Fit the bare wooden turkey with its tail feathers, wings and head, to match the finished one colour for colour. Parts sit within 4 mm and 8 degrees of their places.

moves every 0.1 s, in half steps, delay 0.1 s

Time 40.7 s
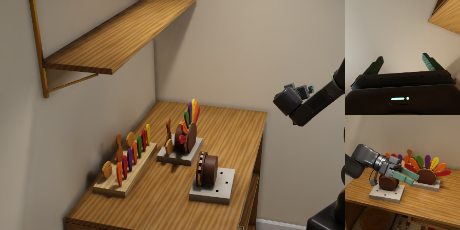C525 R621674661538525589413542525110e642591568

hold
B503498500
B512494500
B525488500
B537483500
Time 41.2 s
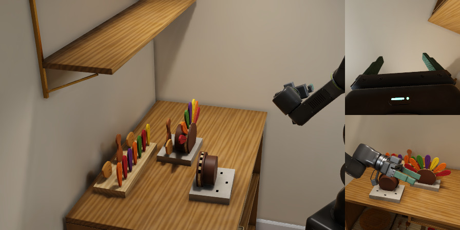C525 R620673666537524589413542525110e641591574

B547478500
B553475500
B556473500
B556473500
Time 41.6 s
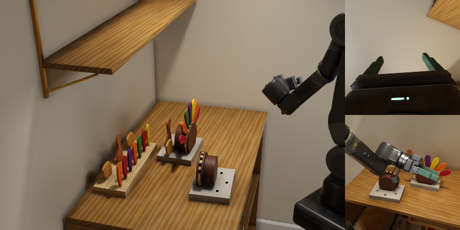C525 R614674690537525589413542525110e635591597

B554474500
B548477500
B540481500
B530485500
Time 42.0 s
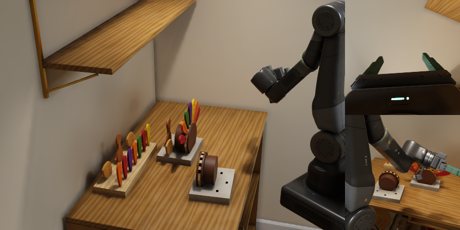C525 R608674713538525589413542525110e630591620

B518491500
hold
hold
hold
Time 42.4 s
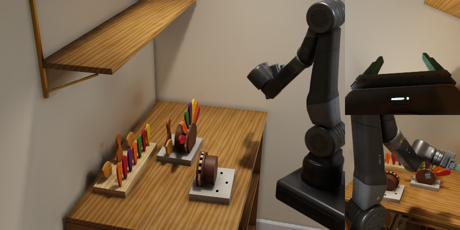C525 R607674717538525589413542525110e629591625

hold
hold
hold
hold
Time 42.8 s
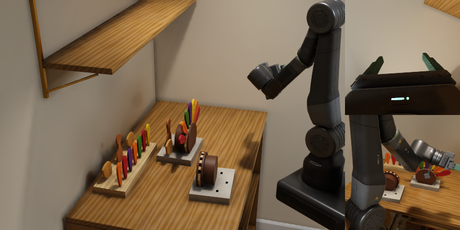C525 R607674718538525589413542525110e628591625

R489500494500500500460
R474500485500500500460
R450500472496498499460
R430502462492494499500
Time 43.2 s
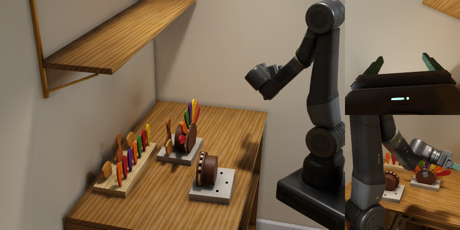C525 R599674713537526589413543523096e626591625

R413506453486490497460
R404512448480486496460
R398514444477482494477
R396518446473478493500
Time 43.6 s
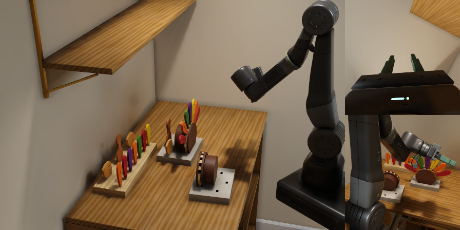C525 R578677702528538588413548507043e621592622

R396520446469476494500
R398520444469476494500
R398520444471476495500
R398522444471478495500
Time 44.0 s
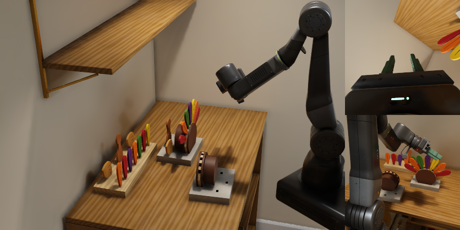C525 R556681690515556581416551480043e616593620

R400522445469478494500
R401522443469476494500
R401524443471476495500
R401524443471478495500
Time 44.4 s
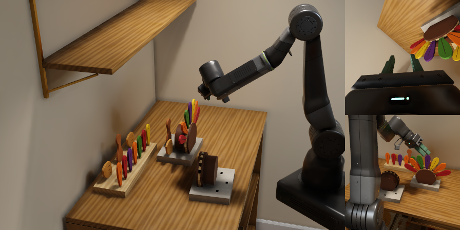C525 R537686679507571570423549458043e607595618

R401524443469478494500
R403526441469476494500
R403526441471476495500
R403526441471478495500
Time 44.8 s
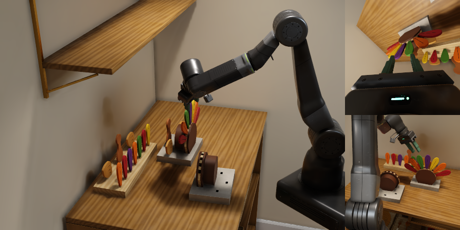C525 R512692665500586551436539434043e594600617

R405526442469478494500
R405528442469476494500
R405528442471476495500
R407528440471478495500
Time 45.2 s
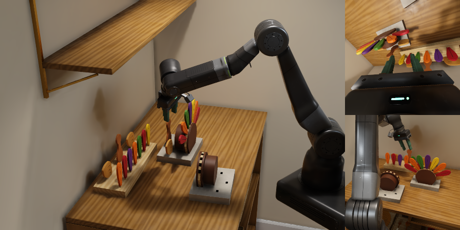C525 R494698654497594533449527418043e579609616

R407530440469478494500
R409532442469478494500
R411534445472480495500
R413534445476482496500
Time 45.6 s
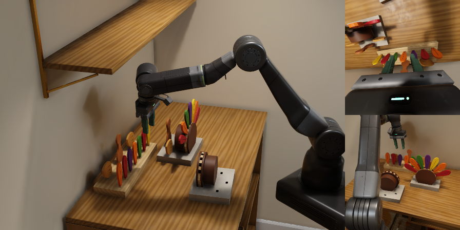C525 R473705641499599511464510407043e562623616

R420536450480486498500
R430534459486490499500
R449530468
R464528477498498500500
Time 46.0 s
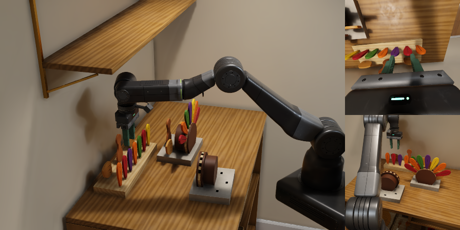C525 R457713631500600501471501404043e548640614

R480528486
R493526495
R500516500500500502500
R504506501
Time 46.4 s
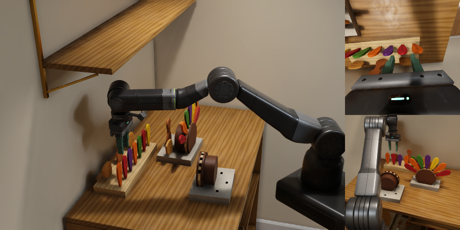C525 R455718630500600500472500404043e545646614

R504502501
hold
hold
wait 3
R506496499
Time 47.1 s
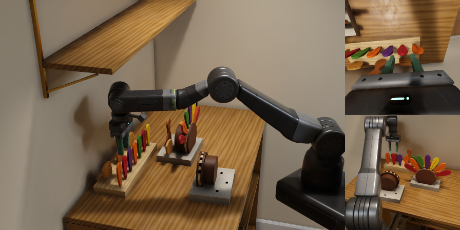C525 R455719630500600500472500404043e545645614

R506494499
hold
hold
hold
R502506498
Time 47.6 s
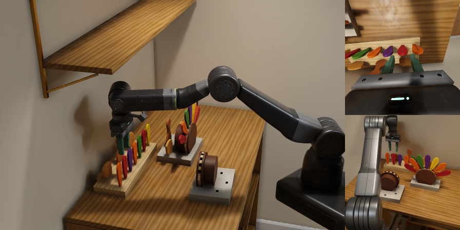C525 R455718630500600500472500404043e545645614

R502514498498500500500
R502522498
R504528501
R504540501
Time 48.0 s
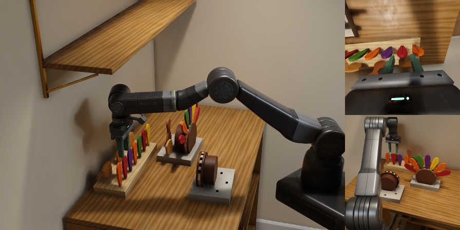C525 R455724630501600499472500404043e545646614

R502548500
R502544500
R502532498
R504516499
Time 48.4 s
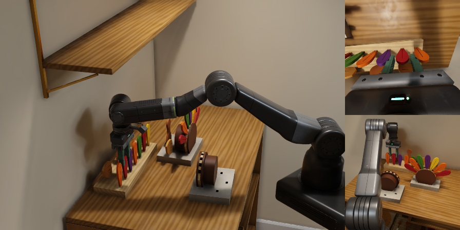C525 R455732630501600499472500404043e543649614

hold
hold
R502496500500500502460
R502498500500500502460
R504498501500500500460
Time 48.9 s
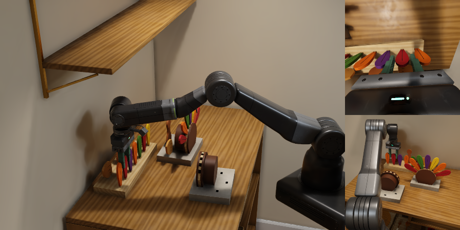C525 R455733630500600499472499404043e543649614

hold
R502498498500500500464
hold
hold
hold
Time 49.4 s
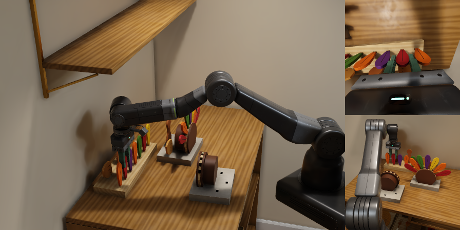C525 R455733630500600499472499404036e543649614

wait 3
R502486500
R502472500
R504452501
R505438497502502502500
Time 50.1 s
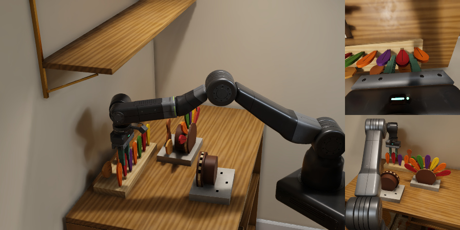C525 R455728630500600499472499404036e544647614

R510422490504516511500
R516412481505532519500
R523418476505542525500
R523436474509548528500
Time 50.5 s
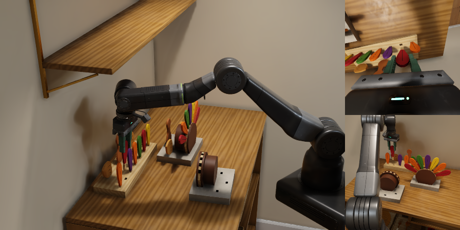C525 R458711626488599504453498412036e554632611

R526450472509552530500
R528456471508552532500
R532460469508550532500
R534466468509550530500
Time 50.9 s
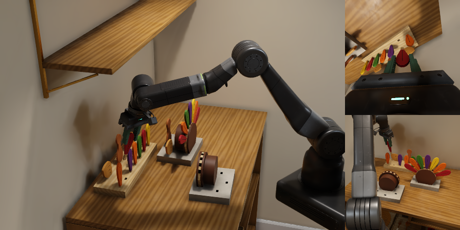C525 R463702620470594518425488435036e568617605

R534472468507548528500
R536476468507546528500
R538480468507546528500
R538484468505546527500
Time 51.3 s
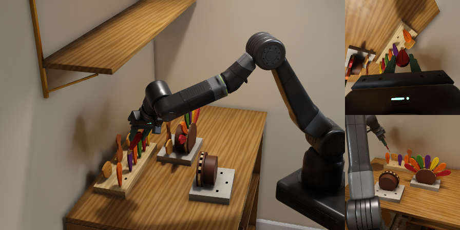C525 R471697613460585535411474463036e578611599

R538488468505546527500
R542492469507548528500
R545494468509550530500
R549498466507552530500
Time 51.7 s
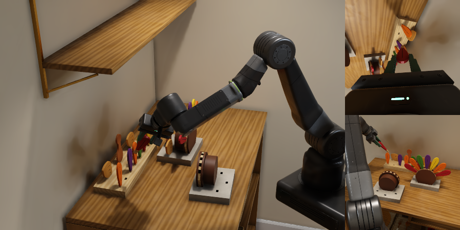C525 R479695606459573554411456492006e582609592

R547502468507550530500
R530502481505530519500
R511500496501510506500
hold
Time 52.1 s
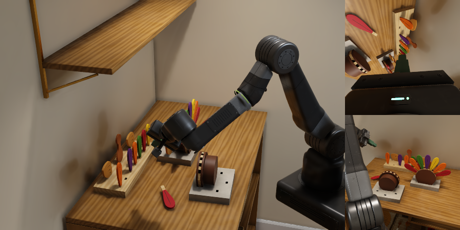C525 R485695601463566565418443511000e582610587

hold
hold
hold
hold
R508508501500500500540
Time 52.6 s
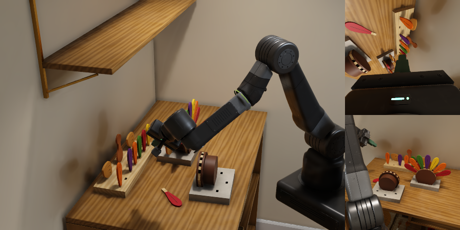C525 R485695601463566565418444511000e582611588

R512522500502498498540
R518538501506490491540
R522550502507482485540
R526554501508478479540
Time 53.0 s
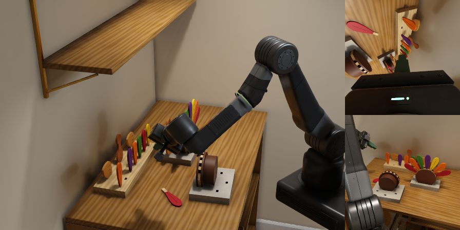C525 R488701601463566565415447505015e581611587

R526558501510476478524
R526558501513474476500
R526560501513474476500
R524560500511474476500
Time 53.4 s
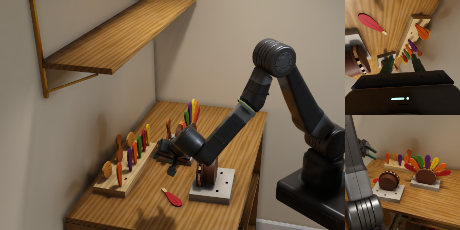C525 R493714601462567564408463485049e579614585

R524560502511474476500
R524558502511474476500
R524558500511474476500
R522558500512474478500
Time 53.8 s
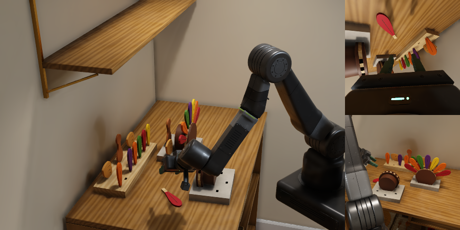C525 R498727601462569562408482465049e575617583

R520558502510476478500
R516556501507482483500
R512554500506488489500
R510544502503494494500
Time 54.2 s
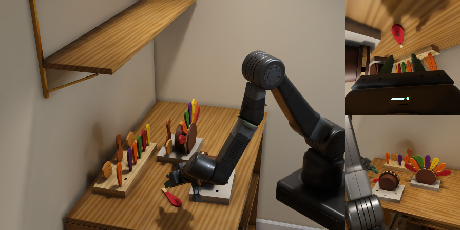C525 R502740601463569562414498450049e569623580

R506532501500498498500
R502516502
hold
hold
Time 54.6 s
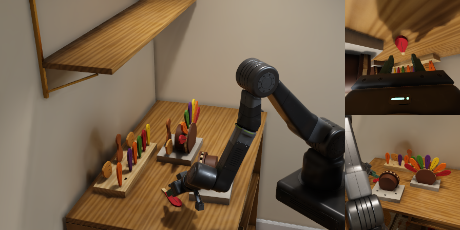C525 R502746601463569562415500448049e567626580

R502500500
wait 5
R500500502
hold
hold
